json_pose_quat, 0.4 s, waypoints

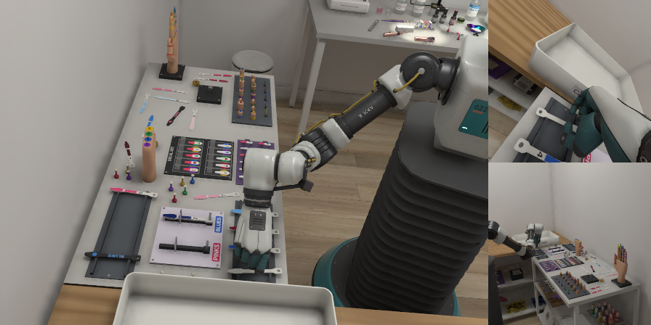R 582 -400 39, 0 0 -100, 94 35 0, 6, tips 18 32 106, 18 62 108, 7 43 74, -10 40 66, -22 39 59. Base. Camera 1242 -270 854, -75 -22 -63, -36 93 11
{"arm": {"position": [0.582, -0.400, 0.039], "rotation": [0.003, -0.571, -0.821, 0.000], "gripper": 0.006, "thumb": [0.018, 0.032, 0.106], "index": [0.018, 0.062, 0.108], "middle": [0.007, 0.043, 0.074], "ring": [-0.010, 0.040, 0.066], "little": [-0.022, 0.039, 0.059]}, "base": [0.000, 0.000, 0.000]}

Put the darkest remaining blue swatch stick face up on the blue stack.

{"arm": {"position": [0.584, -0.399, 0.006], "rotation": [0.053, -0.524, -0.846, 0.087], "thumb": [0.018, 0.031, 0.106], "index": [0.018, 0.062, 0.107], "middle": [0.007, 0.044, 0.074], "little": [-0.021, 0.039, 0.059]}}
